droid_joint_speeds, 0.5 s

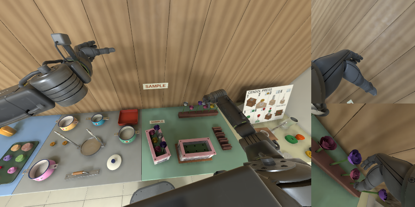R joints 19 47 -10 76 29 -58 5, 539 -524 134, -9 -27 -96, 99 -16 -4, 47, tips 13 10 105, 20 69 106, 5 69 105, -8 33 55, -18 33 50. L joints 88 45 -72 132 15 -78 165, 539 62 591, 67 -74 -4, -74 -67 1, 81, tips 13 10 103, 18 -89 104, 3 -90 105, -11 -90 102, -24 -88 86. Torso joints 856. Base. Camera 130 -21 725, 65 -16 -74, -25 -97 0

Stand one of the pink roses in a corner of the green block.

[0.00, -0.05, -0.02, -0.08, -0.04, 0.08, 0.00, 0.42, 0.000, 0.000, 0.000, 0.000, 0.000, 0.000, 0.000, 0.000, 0.000, 0.000, 0.000, 0.000, 0.000, 0.000, 0.000, 0.00, 0.00, 0.00, 0.00, 0.00, 0.00, 0.00, 0.00, 0.000, 0.000, 0.000, 0.000, 0.000, 0.000, 0.000, 0.000, 0.000, 0.000, 0.000, 0.000, 0.000, 0.000, 0.000, 0.000, 0.000, 0.000, 0.000]
